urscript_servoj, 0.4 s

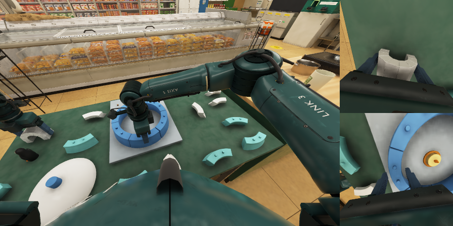R joints 97 -4 -104 88 -83 76 -19, 375 106 78, 0 0 -100, 94 33 0, 49. L joints 99 75 -123 61 -75 70 -4, 413 626 24, 0 0 -100, 24 -97 1, 89. Torso joints 372. Base. Head 0 46. Camera 110 0 481, 70 0 -72, 0 -100 0
servoj([1.6872, -0.0736, -1.8173, 1.5331, -1.4413, 1.3189, -0.3358]) # right
rq_move(142) # right
servoj([1.7196, 1.3086, -2.1414, 1.0640, -1.3133, 1.2184, -0.0648]) # left
rq_move(48) # left
set_torso([0.372])
set_base([0.000, 0.000, 0.0000])
set_head([0.0003, 0.7993])

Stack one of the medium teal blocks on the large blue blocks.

servoj([1.7502, 0.0911, -1.7843, 1.6999, -1.4162, 1.3508, -0.3392]) # right
servoj([1.8728, 1.3471, -2.0752, 1.1464, -1.4182, 1.4048, 0.0078]) # left
rq_move(70) # left
